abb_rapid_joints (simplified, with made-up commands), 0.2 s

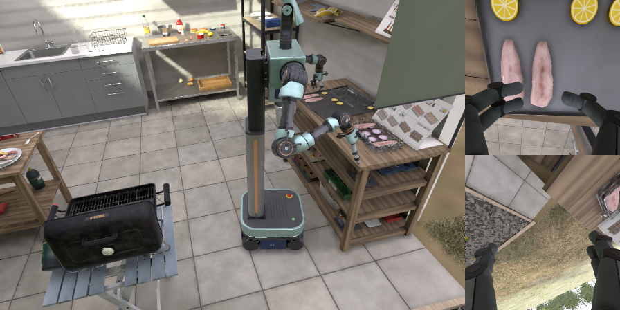R joints -19 33 136 19 -78 -33, 429 -297 962, 57 0 -82, 46 83 32, 126, tips 0 -75 146, 12 74 147, -12 74 147. L joints -2 64 74 65 -81 95, 389 629 893, 0 0 -100, 33 -94 0, 48, tips 0 33 130, 12 -32 131, -12 -32 131. Torso joints 784. Base. Camera -146 -1567 1870, -6 81 -58, 100 3 -6
T_ROB_R: MoveAbsJ [-19.3,32.6,136.2,18.8,-77.9,-32.6], v10, fine, tool0;
T_ROB_R: g_MoveTo 126.1;
T_ROB_R: Set_thumb [0.0,-74.9,145.6];
T_ROB_R: Set_index [11.5,73.7,146.7];
T_ROB_R: Set_middle [-11.5,73.7,146.7];
T_ROB_L: MoveAbsJ [-2.2,63.8,74.3,65.1,-80.9,95.3], v10, fine, tool0;
T_ROB_L: g_MoveTo 48.4;
T_ROB_L: Set_thumb [0.0,33.3,129.9];
T_ROB_L: Set_index [11.5,-32.2,130.6];
T_ROB_L: Set_middle [-11.5,-32.3,130.6];
Set_torso [783.7];
Set_base [0.0,0.0,0.0];

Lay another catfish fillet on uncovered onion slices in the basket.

T_ROB_R: MoveAbsJ [-19.3,32.4,136.2,18.7,-78.0,-32.6], v10, fine, tool0;
T_ROB_R: Set_index [11.5,73.6,146.8];
T_ROB_R: Set_middle [-11.5,73.6,146.8];
T_ROB_L: MoveAbsJ [-2.9,62.6,73.6,64.2,-79.6,94.8], v60, fine, tool0;
T_ROB_L: g_MoveTo 48.6;
T_ROB_L: Set_thumb [0.0,33.5,130.0];
T_ROB_L: Set_index [11.5,-32.2,131.6];
T_ROB_L: Set_middle [-11.5,-32.6,130.7];
Set_base [0.0,-0.2,0.0];
